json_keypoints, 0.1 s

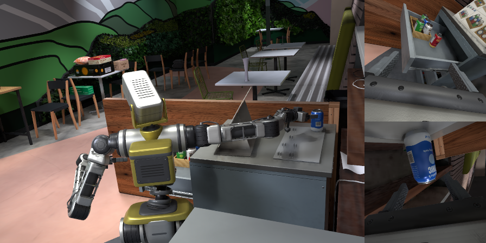R 397 -836 361, 46 -87 -19, 88 47 -1, 81. L 337 231 233, 60 -73 -33, -69 -68 25, 110. Base. Camera -1317 -150 950, 95 1 -31, -2 -99 -10
{"right": {"points": [342.0, -732.0, 383.3, 353.0, -859.8, 360.8, 442.0, -812.1, 360.3]}, "left": {"points": [265.0, 318.2, 271.6, 292.3, 186.4, 248.9, 382.0, 274.7, 216.4]}, "base": [0.0, 0.0, 0.000]}

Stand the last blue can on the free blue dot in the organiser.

{"right": {"points": [351.0, -750.0, 378.4, 362.0, -877.8, 355.8, 451.0, -830.1, 355.3]}, "left": {"points": [265.1, 318.2, 271.4, 292.4, 186.4, 248.6, 382.0, 274.7, 216.1]}}
